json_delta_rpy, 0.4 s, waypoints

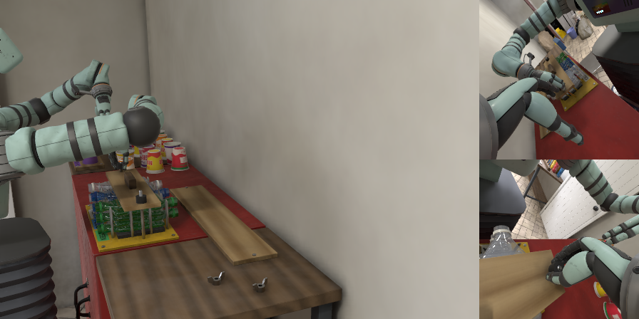R 426 15 124, 0 0 -100, -40 92 0, 17, tips 13 23 105, 19 51 106, 4 54 104. L 433 156 206, 0 0 -100, 12 99 0, 81, tips 13 10 103, 18 -89 104, 3 -89 106. Base. Camera -54 -1397 506, 52 82 -25, 84 -54 -2

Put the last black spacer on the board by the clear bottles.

{"right": {"position": {"x": 0.5, "y": 0.3, "z": -7.1}, "rotation": {"roll": -0.4, "pitch": -0.2, "yaw": 0.0}, "grip": 0.03, "thumb": {"thumb_x": -0.6, "thumb_y": 12.8, "thumb_z": -3.8}, "index": {"index_x": -1.2, "index_y": -6.7, "index_z": -1.7}, "middle": {"middle_x": 0.0, "middle_y": -3.2, "middle_z": -1.1}}, "left": {"position": {"x": 0.4, "y": -0.3, "z": -0.3}, "rotation": {"roll": 0.1, "pitch": 0.0, "yaw": 0.0}, "grip": 0.99, "thumb": {"thumb_x": -0.1, "thumb_y": 0.0, "thumb_z": 0.3}, "index": {"index_x": 0.1, "index_y": -0.5, "index_z": 0.1}, "middle": {"middle_x": 0.1, "middle_y": 0.6, "middle_z": -0.1}}, "base": {"forward": 0.0, "left": -0.2, "turn_left": 0.0}}
